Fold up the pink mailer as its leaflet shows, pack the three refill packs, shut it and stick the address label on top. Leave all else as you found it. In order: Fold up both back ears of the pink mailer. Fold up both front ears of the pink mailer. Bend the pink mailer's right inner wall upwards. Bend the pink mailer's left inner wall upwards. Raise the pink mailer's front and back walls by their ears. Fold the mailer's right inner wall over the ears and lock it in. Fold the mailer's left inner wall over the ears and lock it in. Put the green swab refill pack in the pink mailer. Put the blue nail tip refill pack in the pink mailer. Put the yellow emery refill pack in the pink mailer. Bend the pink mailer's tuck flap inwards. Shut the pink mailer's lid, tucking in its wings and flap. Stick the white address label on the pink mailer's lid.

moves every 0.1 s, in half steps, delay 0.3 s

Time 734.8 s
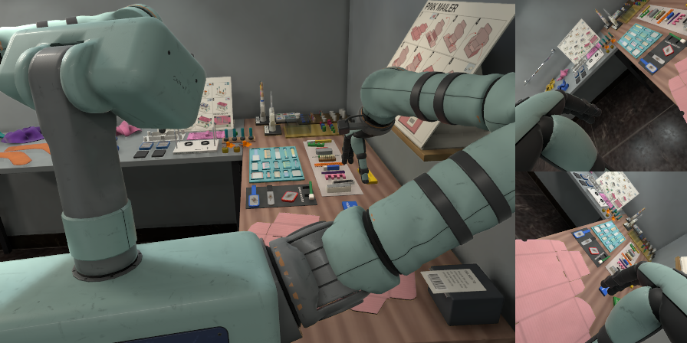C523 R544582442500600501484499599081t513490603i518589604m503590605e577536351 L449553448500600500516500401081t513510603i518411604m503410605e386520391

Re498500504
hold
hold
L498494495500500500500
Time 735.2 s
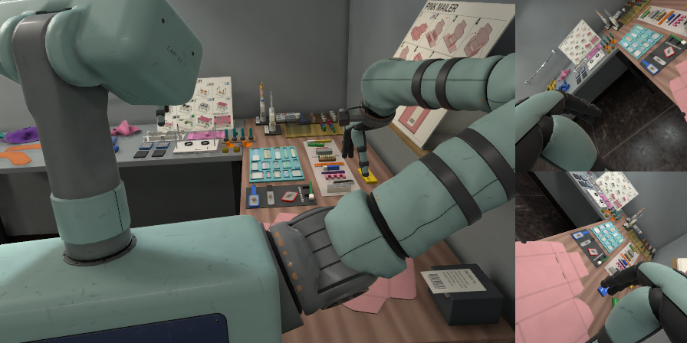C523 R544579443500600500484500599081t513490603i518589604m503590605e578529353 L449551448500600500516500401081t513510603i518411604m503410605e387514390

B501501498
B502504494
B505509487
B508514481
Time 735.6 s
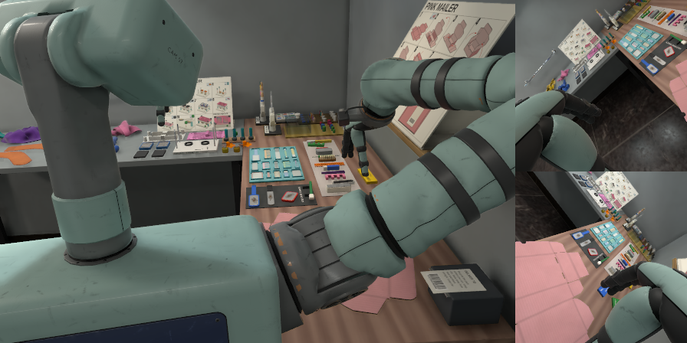C523 R544579443500600500484500599081t513490603i518589604m503590605e578529352 L449551448500600500516500401081t513510603i518411604m503410605e387514389

B510518474
B513522468
B515526462
B518530457
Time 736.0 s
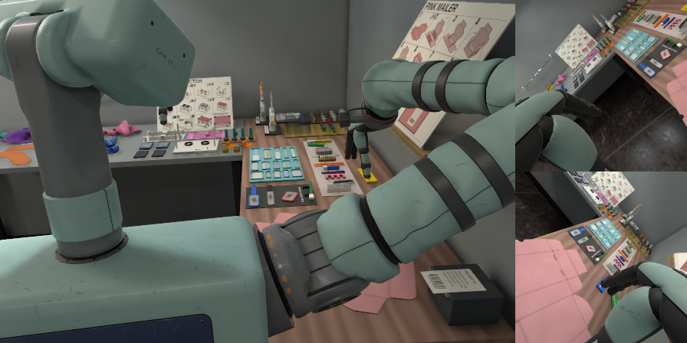C523 R544579440500600500489500599081t513490603i518589604m503590605e574529350 L450551450500600500511500401081t513510603i518411604m503410605e385514394

B520533452
B522537446
B524540441
B527543437
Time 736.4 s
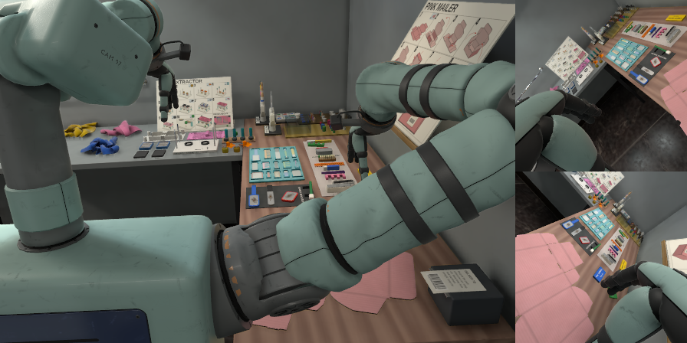C523 R544579434500600501501499600081t513490603i518589604m503590605e564529341 L452551456500600500499500400081t513510603i518411604m503410605e380514406

B529545433
B530547429
B532550426
B533552423
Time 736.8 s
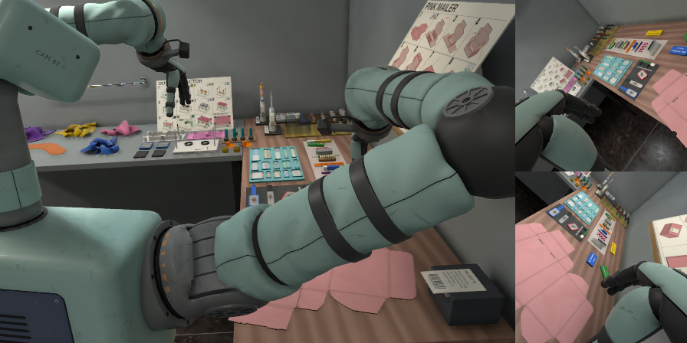C523 R542579426500600501519499598081t513490603i518589604m503590605e545529331 L455551464500600500480500402081t513510603i518411604m503410605e376514428

B534553421
B535554419
B536555418
B536556416
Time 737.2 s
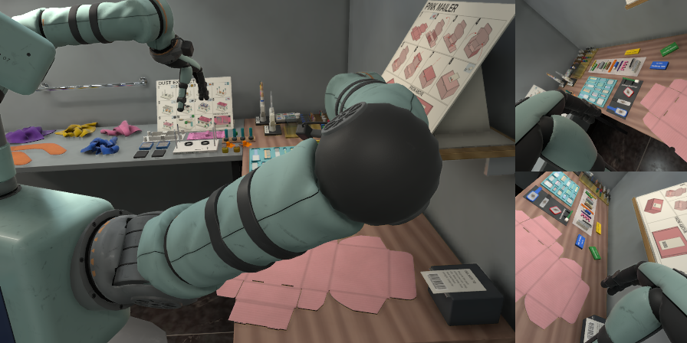C523 R537579416500600500542499591081t513490603i518589604m503590605e519529323 L462551473500600500458500409081t513510603i518411604m503410605e377514455

B537556416
B537556417
B536556417
B535554418
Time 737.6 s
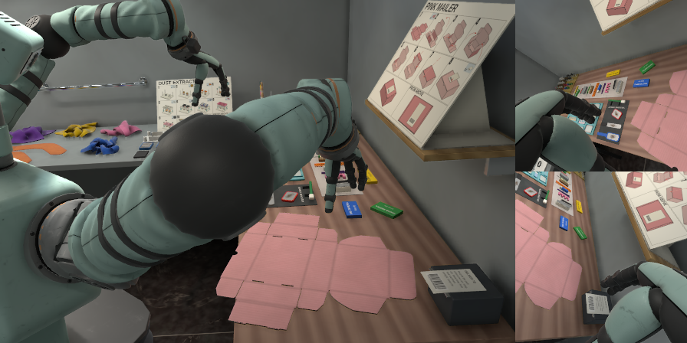C523 R530579406500600500563499577081t513490603i518589604m503590605e489529320 L472551480500600500437500423081t513510603i518411604m503410605e385514484

B535553420
B534552422
B532551424
B531549427
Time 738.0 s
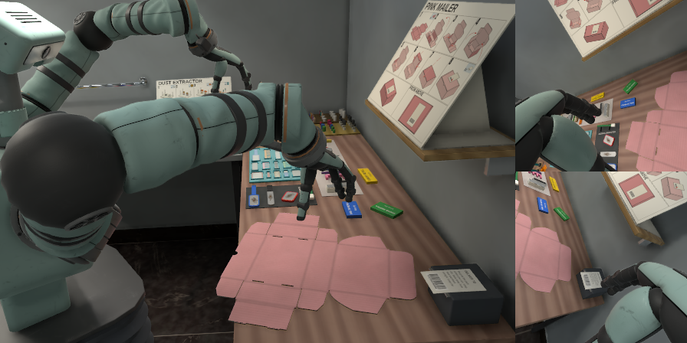C523 R520579399501600500581499559081t513490603i518589604m503590605e459529326 L483551485500600500419500441081t513510603i518411604m503410605e400514511

B529547431
B527544436
B526541440
B524538444
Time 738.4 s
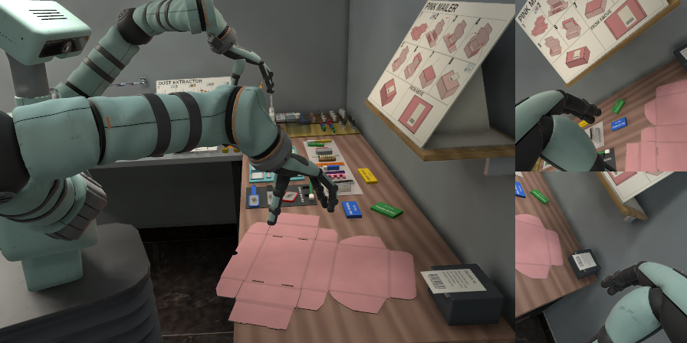C523 R511579394501600500592499539081t513490603i518589604m503590605e434529338 L494551487500600500408500461081t513510603i518411604m503410605e419514531

B521535448
B519531454
B517527460
B514524466
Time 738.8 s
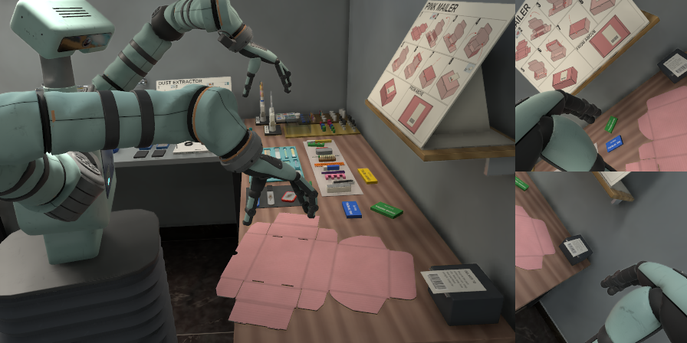C523 R502579393500600500598500522081t513490603i518589604m503590605e416529352 L503551487500600500402500479081t513510603i518411604m503410605e438514544

B511520472
B509515477
B506511484
B504507490
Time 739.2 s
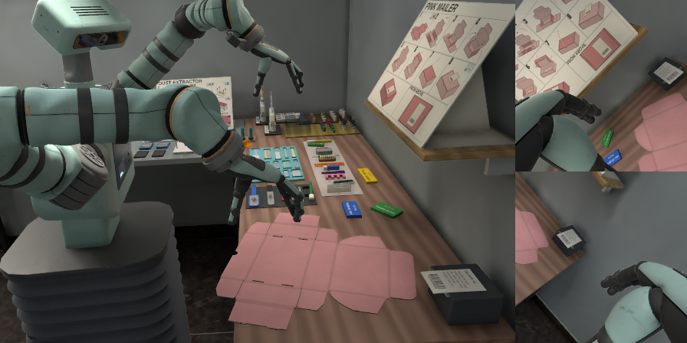C523 R497579392500600500600500510081t513490603i518589604m503590605e405529363 L508551486500600500400500490081t513510603i518411604m503410605e452514551

hold
hold
hold
hold
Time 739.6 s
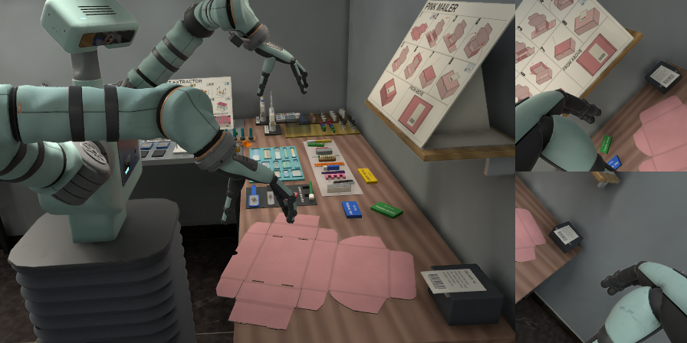C523 R495579392500600500600500506081t513490603i518589604m503590605e401529368 L510551486500600500400500494081t513510603i518411604m503410605e458514553

hold
hold
hold
hold
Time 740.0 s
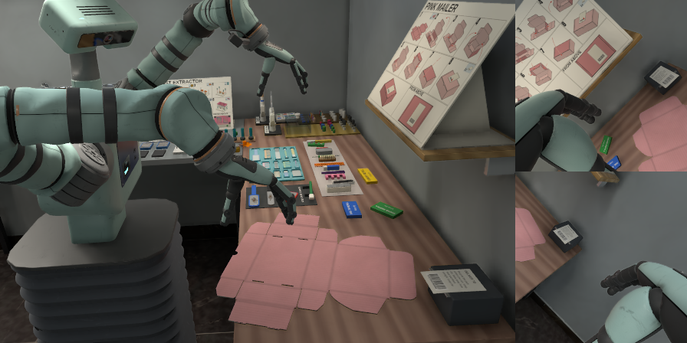C523 R495579392501600500600499506081t513490603i518589604m503590605e401529368 L510551485500600500400500495081t513510603i518411604m503410605e458514553

R497496501
hold
hold
Li499500500m500507500
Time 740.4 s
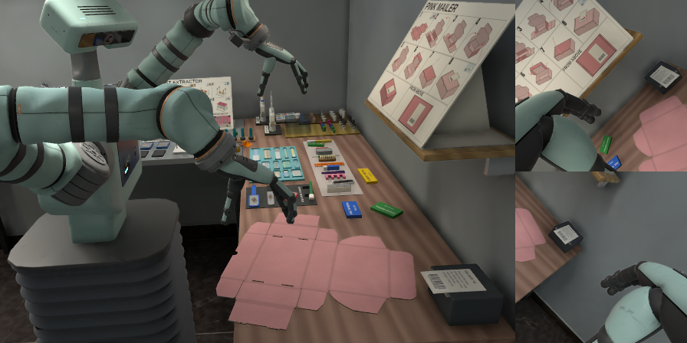C523 R495579392500600500600500506081t513490603i518589604m503590605e401529368 L510551485500600500400500495081t513510603i518411604m503410605e458514553

Li497500500m500525495
Li496500500m501545478
Li496500500m502543461
Li498500500m500526465
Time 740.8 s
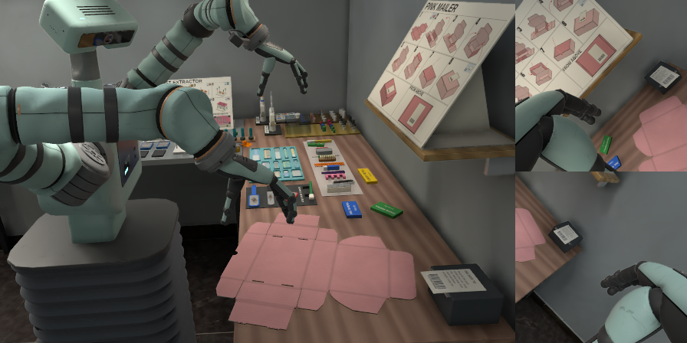C523 R495579392500600500600500506081t513490603i518589604m503590605e401529368 L510551485500600500400500495081t513510603i517411604m503415605e458514553

Lm500508482
Lm501502494
Lm501501496
hold
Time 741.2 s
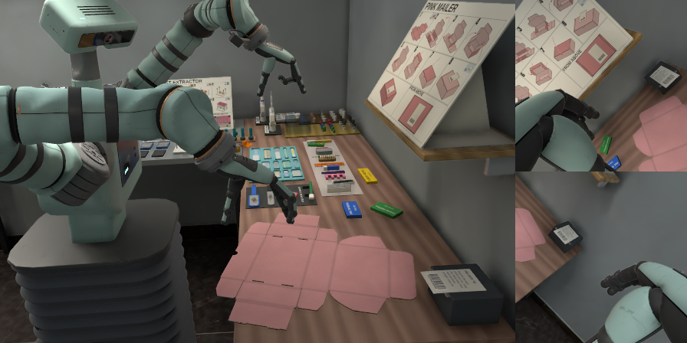C523 R495579392500600500600500506081t513490603i518589604m503590605e401529368 L510551485500600500400500495061t513510603i513412604m505463567e458514553

Ri499500500m500493500 Lm500500498
Ri497500500m500474495
Ri496500500m501455478
Ri496500500m502457461
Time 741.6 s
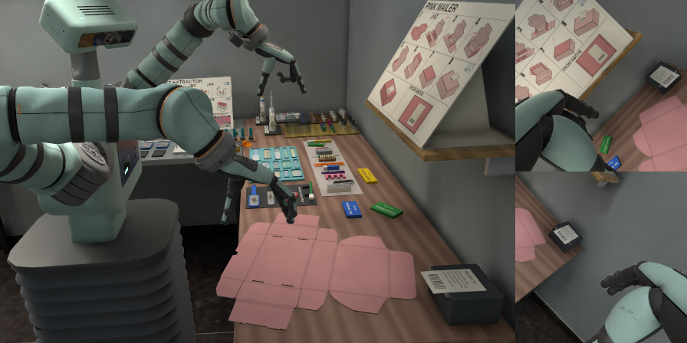C523 R495579392500600500600500506081t513490603i518589604m503589605e401529368 L510551485500600500400500495061t513511603i513411604m506464563e458514553

Ri498500500m500475465
Rm500492482
Rm501498494
Rm501499496
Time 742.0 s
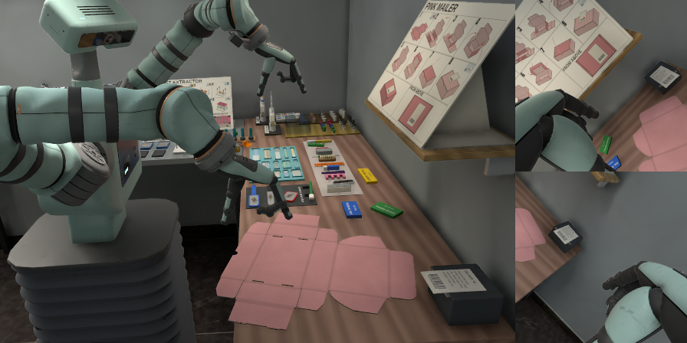C523 R495579392500600500600500506062t513490603i514588604m504540576e401529368 L510551485500600500400500495061t513511603i513411604m505464563e458514553

R493504506498498504500t500503501i499497501 L497502507503504503500t500497501i499503501
R481528524497490518500t500508501i499492500m500500498 L498524525512516518500t500492501i499508501
R470552544497482532500t500511497i500488495 L500546546521530533500t500489498i500512496
R469562552497478538500t500512492i500488491 L501556553525536539500t500489492i500512491
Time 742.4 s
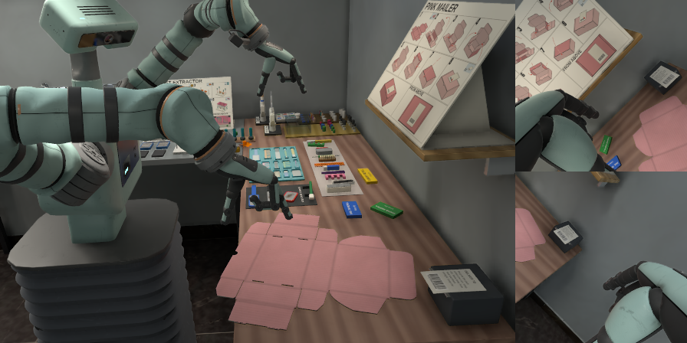C523 R495579392500600500600500506061t513490603i513589604m505536564e401529368 L510551485500600501400500495061t513511603i513411604m505464563e458514553

R469564552496478540500t500511487i500489487 L501556553524536541500t500489487i500511486
R465564550496478540500t500510489i500496494 L498556549526536542500t500490488i500507490
R463564550496478540500t500504493i500497495 L495556548526536540500t499496499i500502499m500500499
R462564549494478539500t500503497i500500499 L494556550525536539500t500490499i501509498m500500498
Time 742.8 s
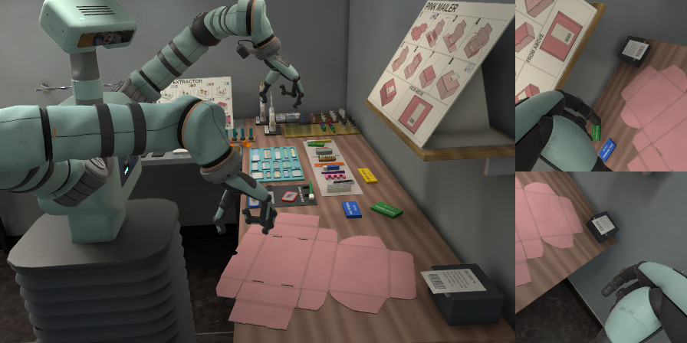C523 R488591401477597495595524519039t513503600i513573598m505536562e409535364 L510562495478596518404475515040t513497600i513427599m505464563e462521557

R463562550495478537500t500503501i501495498m500500499 L495558552525536539500t500499499i500500499m500499500
R466562553496478535500t500501500i500499499m500501500 L495558552525536539500t501493496i501506497m500500499
R472562555497476532500t500506499i500495498m500500499 L496560550522536536500t500502497i500496499m500500501
R486560553500474520500t500499499i500501500m500500501 L499568548513538530500
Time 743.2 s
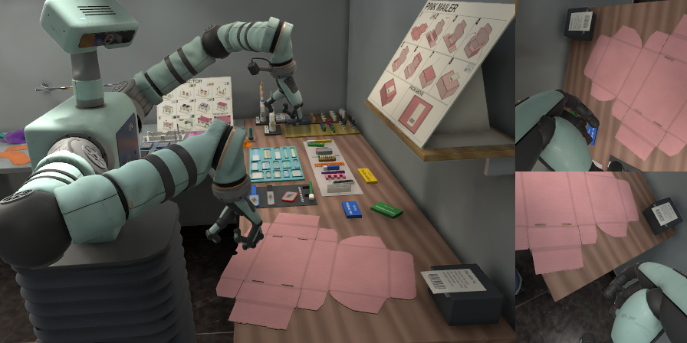C523 R480606411451586486580551532030t513510591i513569592m505536562e428559358 L509574506459580544424443532026t513487594i513435592m505463561e468529557

R503556549506474507500 L504576541500540520500
R521552548512472492500t500497500 L511584535483540508500t500502500
R533550549516470479500 L516592533469540502500i500500501e512608568
R540548550518470473500 L521598533461542499500
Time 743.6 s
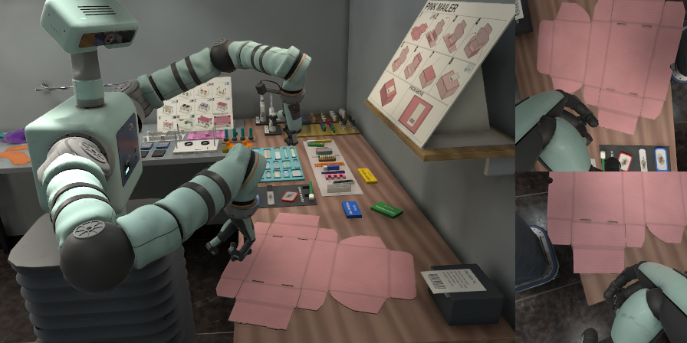C523 R475620422439575475561565545026t513513591i513566591m505537562e443574363 L509589517458562566452423542027t513488590i513433591m505463562e473539557

R542546549521470472500 L522600534459542495500
R543548547522468470500 L521600531457540494500
R544550545520468469500 L521602531456540496500
R544550545519470471500 L523604532459542495500
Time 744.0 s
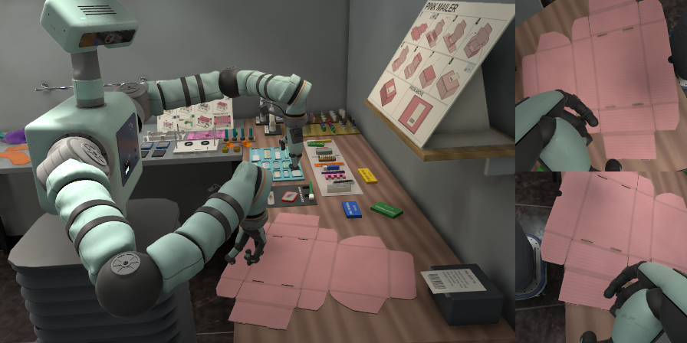C523 R484632433456586472556550566029t513511591i513567591m505537563e448590369 L514610524477577560471436571029t513489590i513432592m505463562e475561571

R541552542518472473500e484584547 L521604531460540496500
R532560531515478476500e476578544 L519606528465536496500
R524568521510484482500e473564538 L516606524469530495500
R513576510507490490500e470552533 L509608515480520496500
